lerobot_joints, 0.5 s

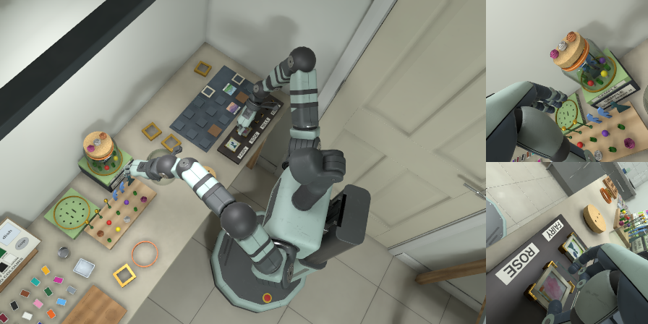R joints 154 43 -45 121 -25 -32 -120, 295 -369 37, 0 -1 -100, 31 95 -1, 26, tips 13 12 91, 14 65 92, 5 37 54, -8 36 48. L joints 152 -5 32 93 29 -23 7, 561 37 267, 0 0 -100, -100 0 0, 81, tips 13 10 103, 18 -89 104, 3 -89 105, -11 -90 102. Torso joints 702. Base. Camera 278 449 1526, -1 -41 -91, -95 -28 14
{"right_j1.pos": 153.6, "right_j2.pos": 43.0, "right_j3.pos": -44.6, "right_j4.pos": 121.2, "right_j5.pos": -24.8, "right_j6.pos": -31.8, "right_j7.pos": -119.6, "right_grip.pos": 32, "right_thumb_x.pos": 12.8, "right_thumb_y.pos": 12.4, "right_thumb_z.pos": 90.9, "right_index_x.pos": 13.6, "right_index_y.pos": 65.1, "right_index_z.pos": 91.8, "right_middle_x.pos": 5.1, "right_middle_y.pos": 37.0, "right_middle_z.pos": 54.4, "right_ring_x.pos": -8.4, "right_ring_y.pos": 35.7, "right_ring_z.pos": 48.3, "left_j1.pos": 152.2, "left_j2.pos": -4.8, "left_j3.pos": 31.9, "left_j4.pos": 92.8, "left_j5.pos": 29.0, "left_j6.pos": -22.6, "left_j7.pos": 6.8, "left_grip.pos": 100, "left_thumb_x.pos": 12.6, "left_thumb_y.pos": 10.3, "left_thumb_z.pos": 103.3, "left_index_x.pos": 17.8, "left_index_y.pos": -89.0, "left_index_z.pos": 104.3, "left_middle_x.pos": 3.4, "left_middle_y.pos": -89.5, "left_middle_z.pos": 105.3, "left_ring_x.pos": -10.6, "left_ring_y.pos": -90.1, "left_ring_z.pos": 102.1, "t1.pos": 702.4, "forward.pos": 0.0, "left.pos": 0.0, "turn_left.pos": 0.0}

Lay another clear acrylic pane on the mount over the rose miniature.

{"right_j1.pos": 152.9, "right_j2.pos": 43.9, "right_j3.pos": -44.3, "right_j4.pos": 120.6, "right_j5.pos": -24.9, "right_j6.pos": -32.2, "right_j7.pos": -119.8, "right_grip.pos": 14, "right_thumb_x.pos": 12.9, "right_thumb_y.pos": 16.7, "right_thumb_z.pos": 90.0, "right_index_x.pos": 14.2, "right_index_y.pos": 59.9, "right_index_z.pos": 90.7, "right_middle_x.pos": 5.1, "right_middle_y.pos": 37.0, "right_middle_z.pos": 54.3, "right_ring_x.pos": -8.3, "right_ring_y.pos": 35.8, "right_ring_z.pos": 48.2, "left_j1.pos": 152.2, "left_j2.pos": -4.8, "left_j3.pos": 31.9, "left_j4.pos": 92.9, "left_j5.pos": 29.0, "left_j6.pos": -22.6, "left_j7.pos": 6.8, "left_grip.pos": 100, "left_thumb_x.pos": 12.6, "left_thumb_y.pos": 10.3, "left_thumb_z.pos": 103.3, "left_index_x.pos": 17.8, "left_index_y.pos": -89.0, "left_index_z.pos": 104.3, "left_middle_x.pos": 3.4, "left_middle_y.pos": -89.5, "left_middle_z.pos": 105.3, "left_ring_x.pos": -10.6, "left_ring_y.pos": -90.1, "left_ring_z.pos": 102.1, "t1.pos": 702.4, "forward.pos": 0.0, "left.pos": 0.0, "turn_left.pos": 0.0}
